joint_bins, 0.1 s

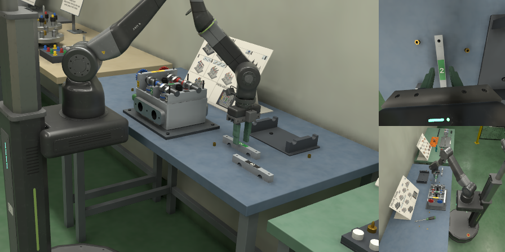R joints 36 55 80 0 45 -126, 461 -373 39, 0 0 -100, 100 1 0, 36. Torso joints 545. Base. Camera -646 -1530 695, 57 74 -36, 81 -59 5

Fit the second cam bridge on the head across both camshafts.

128 130 128 128 126 128 83 128 128 128 128
